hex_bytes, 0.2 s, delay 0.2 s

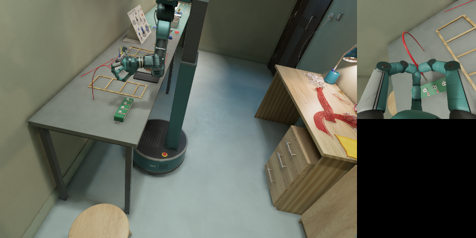R -255 602 1065, -75 65 10, 62 66 43, 3, tips 0 -8 136, 12 7 136, -7 4 136. Base. Camera 1620, 10 62 78, 99 -16 0

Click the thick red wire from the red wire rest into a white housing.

800800800800800800FFF800800800800800800800800800800800800
